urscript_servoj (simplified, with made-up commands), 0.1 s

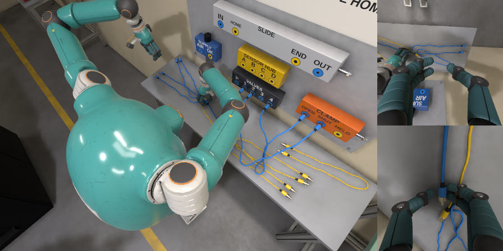R joints 84 5 -77 57 76 -76 -97, 453 123 777, -1 5 -100, -97 25 2, 24, tips 0 -20 145, 12 21 146, -12 20 147. L joints 60 103 -32 130 105 -88 -41, 341 338 1057, 13 0 -99, 0 100 0, 25, tips 0 22 145, 12 -20 147, -12 -20 147. Torso joints 475. Base. Camera 11 -368 1675, 26 44 -86, 72 -68 -13
right: servoj([1.4641, 0.0803, -1.3448, 0.9949, 1.3189, -1.3303, -1.6845])
right: rq_move(207)
right: set_thumb([0.000, -0.020, 0.145])
right: set_index([0.012, 0.021, 0.146])
right: set_middle([-0.012, 0.020, 0.147])
left: servoj([1.0507, 1.7895, -0.5605, 2.2702, 1.8372, -1.5424, -0.7131])
left: rq_move(205)
left: set_thumb([0.000, 0.022, 0.145])
left: set_index([0.012, -0.020, 0.147])
left: set_middle([-0.012, -0.020, 0.147])
set_torso([0.475])
set_base([0.000, 0.000, 0.0000])

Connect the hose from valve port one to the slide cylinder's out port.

right: servoj([1.4583, 0.0763, -1.3475, 0.9856, 1.3190, -1.3235, -1.6913])
right: rq_move(223)
right: set_thumb([0.000, -0.017, 0.146])
right: set_index([0.012, 0.016, 0.146])
right: set_middle([-0.012, 0.015, 0.147])
left: servoj([1.0545, 1.7914, -0.5571, 2.2683, 1.8403, -1.5443, -0.7143])
left: rq_move(204)
left: set_thumb([0.000, 0.021, 0.146])
left: set_index([0.012, -0.021, 0.147])
left: set_middle([-0.012, -0.020, 0.146])
set_torso([0.474])
set_base([0.000, 0.000, 0.0001])
